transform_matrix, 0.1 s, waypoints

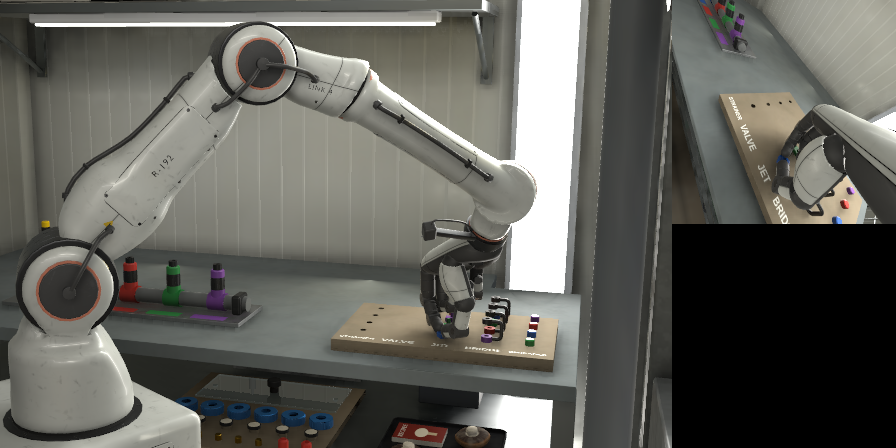R 644 -136 22, 0 1 -100, 42 91 0, 0, tips 24 50 155, 26 80 157, 9 62 95, -14 57 85, -30 58 77. Base. Camera -445 -993 472, 69 70 -19, 71 -70 1
matrix: -0.906 0.424 -0.004 0.644 0.424 0.906 0.007 -0.136 0.007 0.005 -1.000 0.022; gripper: 0.000; thumb: 0.024 0.050 0.155; index: 0.026 0.080 0.157; middle: 0.009 0.062 0.095; ring: -0.014 0.057 0.085; little: -0.030 0.058 0.077
base: 0.000 0.000 0.000

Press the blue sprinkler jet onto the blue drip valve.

matrix: -0.906 0.424 -0.004 0.644 0.424 0.906 0.008 -0.136 0.007 0.005 -1.000 0.023; thumb: 0.025 0.059 0.150; index: 0.028 0.071 0.153; middle: 0.009 0.062 0.091; ring: -0.014 0.058 0.081; little: -0.030 0.059 0.074
